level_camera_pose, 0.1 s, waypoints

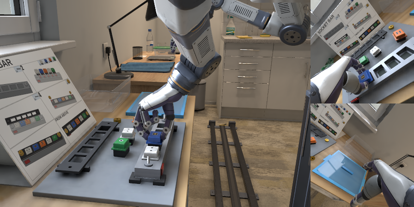R 133 132 1226, 0 100 0, -99 0 14, 96, tips 15 -12 123, 21 106 124, 4 106 125, -13 107 122, -28 104 102. L 1 285 689, -1 100 -3, 98 0 -18, 26, tips 15 -27 124, 24 -68 125, 6 -67 125, -10 -43 56, -22 -42 51. Base. Camera 368, 0 28 96, 100 0 0
R533533557500600500401500514096t500500500i500500500m500500500r500500500l500500500 L500571422499600497598500482026t500500500i500500500m500500500r500500500l500500500 B500500500

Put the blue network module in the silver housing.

R533533556 L500574422499600497598501482012t502483495i499508498m499508497r500501500 B500500499
